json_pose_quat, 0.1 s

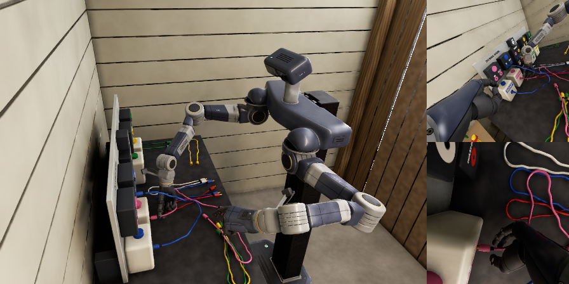R 596 34 64, 31 75 -58, -26 -52 -81, 19, tips 15 30 124, 24 63 125, 6 64 125, -10 40 66, -22 39 59. L 409 425 335, 13 -32 -94, -75 58 -30, 0, tips 32 -78 94, 29 -110 121, 5 -40 64, -10 -38 58, -22 -38 54. Base. Camera 639 1028 1014, -23 -83 -51, -97 25 2
{"right": {"position": [0.596, 0.034, 0.064], "rotation": [0.451, -0.868, 0.191, -0.080], "gripper": 0.019, "thumb": [0.015, 0.030, 0.124], "index": [0.024, 0.063, 0.125], "middle": [0.006, 0.064, 0.125], "ring": [-0.010, 0.040, 0.066], "little": [-0.022, 0.039, 0.059]}, "left": {"position": [0.409, 0.425, 0.335], "rotation": [0.009, 0.421, -0.890, 0.173], "gripper": 0.000, "thumb": [0.032, -0.078, 0.094], "index": [0.029, -0.110, 0.121], "middle": [0.005, -0.040, 0.064], "ring": [-0.010, -0.038, 0.058], "little": [-0.022, -0.038, 0.054]}, "base": [0.000, 0.000, 0.000]}

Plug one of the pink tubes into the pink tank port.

{"right": {"position": [0.597, 0.036, 0.063], "rotation": [0.449, -0.870, 0.190, -0.077], "index": [0.024, 0.064, 0.125], "middle": [0.006, 0.063, 0.125], "little": [-0.021, 0.039, 0.059]}, "left": {"ring": [-0.010, -0.037, 0.059]}}
